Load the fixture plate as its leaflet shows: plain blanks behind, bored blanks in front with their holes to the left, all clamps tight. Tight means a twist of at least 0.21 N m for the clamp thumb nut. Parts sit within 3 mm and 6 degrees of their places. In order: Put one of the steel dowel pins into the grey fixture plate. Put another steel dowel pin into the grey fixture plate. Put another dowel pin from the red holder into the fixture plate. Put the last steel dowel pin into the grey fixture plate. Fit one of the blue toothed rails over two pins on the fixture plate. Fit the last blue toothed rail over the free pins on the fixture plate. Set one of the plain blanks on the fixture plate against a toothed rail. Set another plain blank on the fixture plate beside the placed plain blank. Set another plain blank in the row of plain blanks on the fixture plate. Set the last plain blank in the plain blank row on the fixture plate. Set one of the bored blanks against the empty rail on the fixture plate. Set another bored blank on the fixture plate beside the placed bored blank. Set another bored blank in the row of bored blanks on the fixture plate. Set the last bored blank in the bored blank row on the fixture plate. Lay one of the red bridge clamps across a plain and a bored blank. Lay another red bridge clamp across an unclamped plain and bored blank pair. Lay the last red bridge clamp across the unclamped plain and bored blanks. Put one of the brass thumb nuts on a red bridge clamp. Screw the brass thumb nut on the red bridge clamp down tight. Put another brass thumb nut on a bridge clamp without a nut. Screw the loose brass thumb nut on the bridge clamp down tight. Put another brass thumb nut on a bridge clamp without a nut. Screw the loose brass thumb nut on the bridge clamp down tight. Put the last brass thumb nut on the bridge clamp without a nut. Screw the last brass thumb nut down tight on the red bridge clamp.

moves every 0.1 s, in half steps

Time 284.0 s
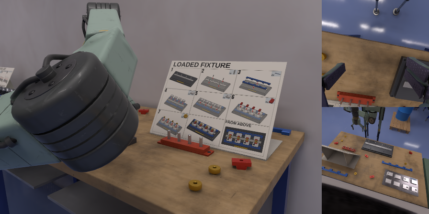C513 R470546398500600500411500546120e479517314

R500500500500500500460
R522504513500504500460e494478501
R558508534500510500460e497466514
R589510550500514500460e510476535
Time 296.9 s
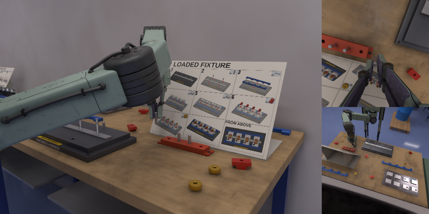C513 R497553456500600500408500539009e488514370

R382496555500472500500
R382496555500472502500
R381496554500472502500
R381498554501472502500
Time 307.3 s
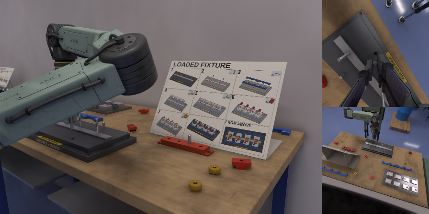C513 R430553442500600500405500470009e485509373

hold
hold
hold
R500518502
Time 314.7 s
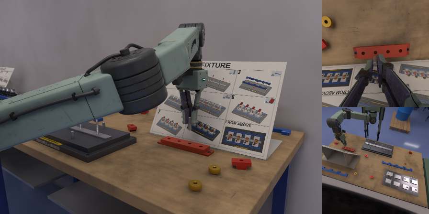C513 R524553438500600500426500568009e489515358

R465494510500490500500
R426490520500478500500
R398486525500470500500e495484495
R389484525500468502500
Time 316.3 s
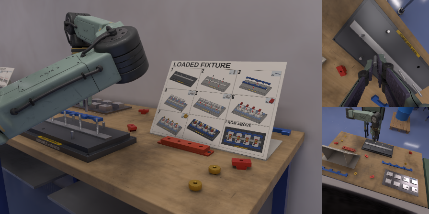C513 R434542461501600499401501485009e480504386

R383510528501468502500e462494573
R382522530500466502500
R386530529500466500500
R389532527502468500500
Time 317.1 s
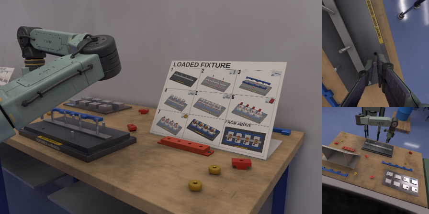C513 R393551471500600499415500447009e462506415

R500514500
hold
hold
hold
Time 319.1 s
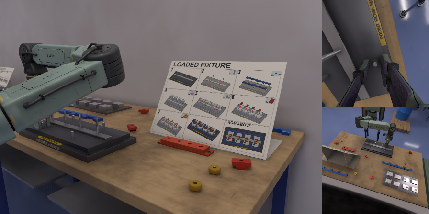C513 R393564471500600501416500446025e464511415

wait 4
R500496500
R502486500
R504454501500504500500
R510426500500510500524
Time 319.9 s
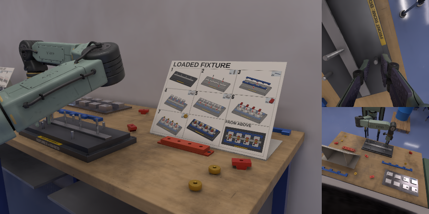C513 R394560471500600500415500447025e464509415

R531426497500530500500
R558440497498554500500
R581468496498576500500
R596490496500590500500e541502448
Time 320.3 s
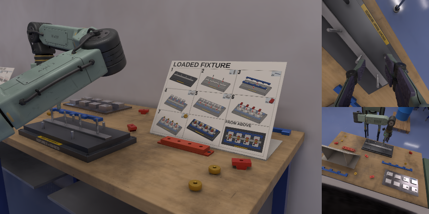C513 R402548471500600500404500473044e467502407

R602500493500596500500e544508445
R602502495500596500500
R602502495499598498500
R602504495499596498500e526500449
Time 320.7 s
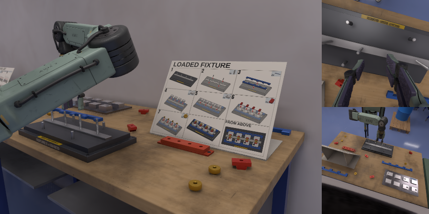C513 R426547469500600500413500550049e475502394

R602514495500596500500e532518452
R602524495500598500500
R604528494500598500500
R600528495500596498500
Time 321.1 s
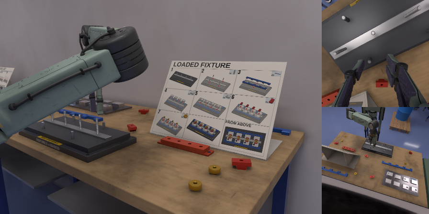C513 R448551468499600500467500594049e480504385

R604528495500598498500e520520466
R597528496500592498500e520528476
R590528494500586500500
R569520496500566500500
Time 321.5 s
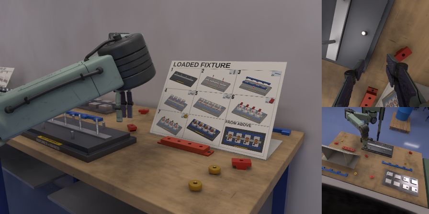C513 R469558467499600500535500594049e484508378

R540510497500538498500
hold
hold
hold
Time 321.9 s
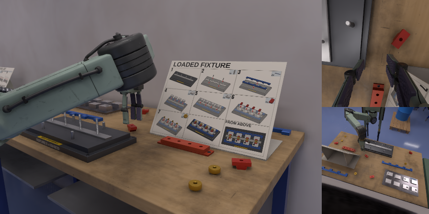C513 R474559466500600500551500586049e484507377

hold
hold
B501502499
B504506498
B506510497
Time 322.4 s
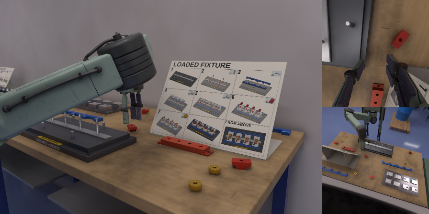C513 R474559466500600500550500586049e484507378

B509514495
B512518494
B514522492
B516526491
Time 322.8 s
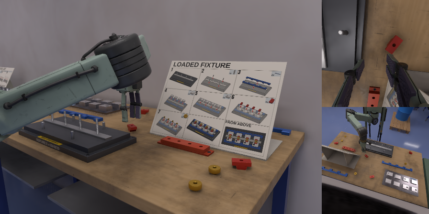C513 R473559473500600500552500586049e481507383

B518528490
B520531489
B522534488
B524537487
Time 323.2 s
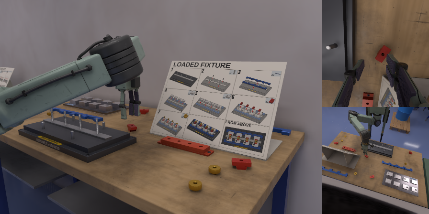C513 R470559483500600500555500584049e476507393

B526540486
B527541486
B527542485
B528543485
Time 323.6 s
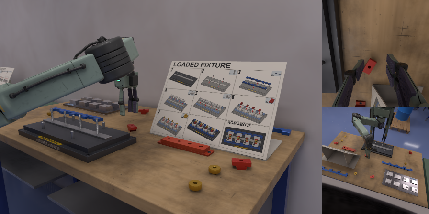C513 R467559497500600500558500581049e469507407

B529545484
B529544484
B529544484
B529544484
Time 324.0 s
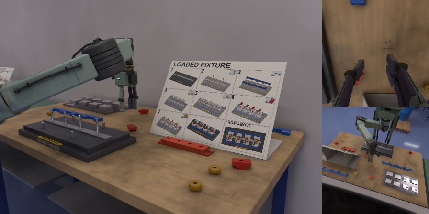C513 R466559511500600500561500579049e463507423

B529545485
B527542486
B526540486
B526539486
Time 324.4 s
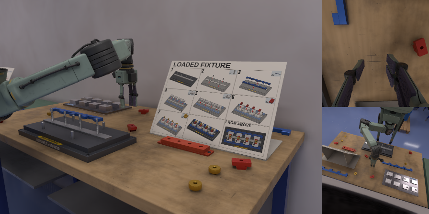C513 R464559527500600500565500576049e458507438

B524537487
B523535487
B521532488
B519529490
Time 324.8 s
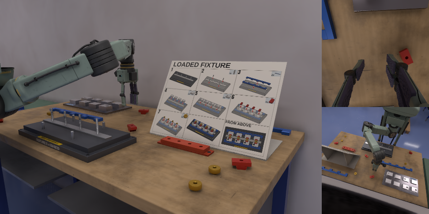C513 R464559540500600500568500573049e454507450

B516526491
R500500500 B514522492
B511518494
B509514495
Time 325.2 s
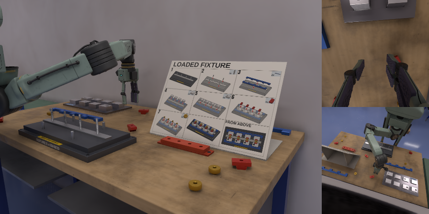C513 R464559548500600500570500572049e451507459

B506510497
B504506498
hold
hold
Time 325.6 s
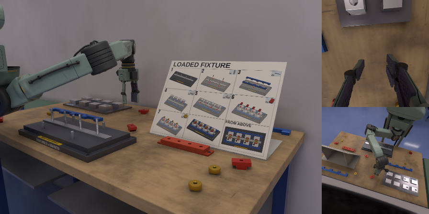C513 R463559550500600500570500571049e451507461

R517500498500526500500
R534500496502554500500
R550500495504578501500
R559500493506592501500e503508497
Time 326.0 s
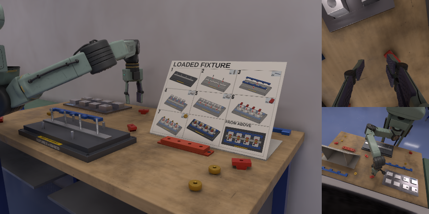C513 R468559549500600501586500551049e450506461

R569502494508602502500e508520494
R578504493512604501500e505516487
R582504492517602496500
R589504490520604492500
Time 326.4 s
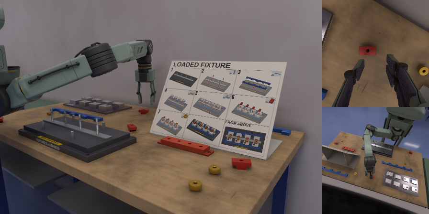C513 R486560548503600509595500470049e451509459

R591506486519602488500
R594506483516600485500e502506490
R600506478513604480500e503508503
R599508472511602478500e501498515
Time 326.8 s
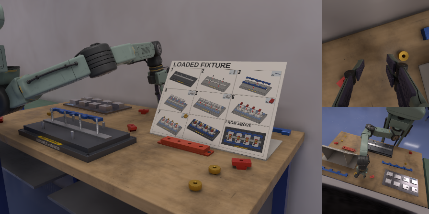C513 R503561545519597512556500417049e452510457

R598508465505602477500e497494530
R598506459502602476500e496494551
R593504454497596477500
R586502450495586478500
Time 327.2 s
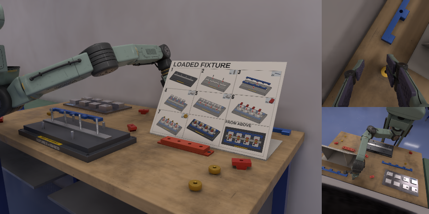C513 R524563537537593494486500401049e451509467

R575502452495568485500
R561502459494550488500
R545502465496532493500
R530500476497516497500
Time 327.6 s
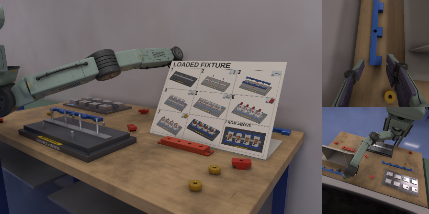C513 R539563527538589474442500418049e451515481

R518500486499506498500
hold
hold
hold
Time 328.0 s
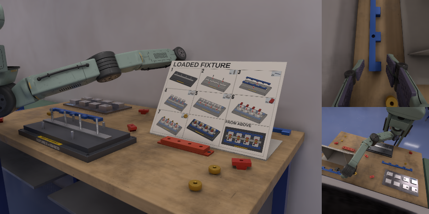C513 R542563524537588471439500421049e451516483

hold
R500510502
R500518502
R500528500
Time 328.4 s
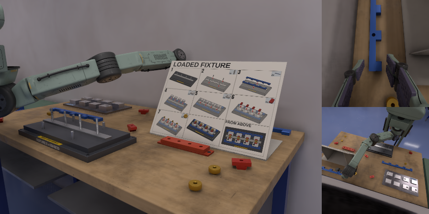C513 R542565525538588471439500421049e451517483

R500530500
R500528500
R500520502500500502490
R500514502
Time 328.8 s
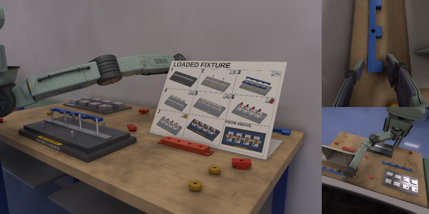C513 R542571524537588471439500421048e452519482

R500508502
hold
hold
R500500500502500500461
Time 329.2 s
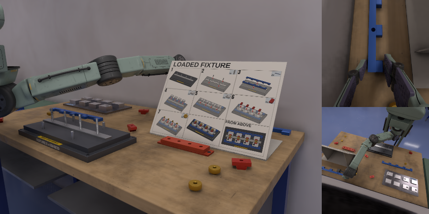C513 R542572525537588471439499421038e452520482

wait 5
R500498500
hold
hold
hold
hold
